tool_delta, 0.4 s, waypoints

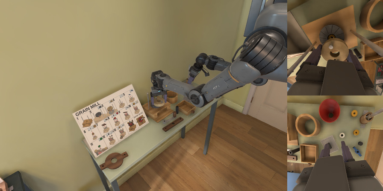R 301 765 1187, -26 95 19, 59 0 81, 40. L 39 799 999, 0 100 0, 98 0 18, 82. Base. Camera 908, -5 59 80, 100 9 0

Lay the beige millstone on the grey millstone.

R500500500500500500500 L532483510500500501490 B500500500
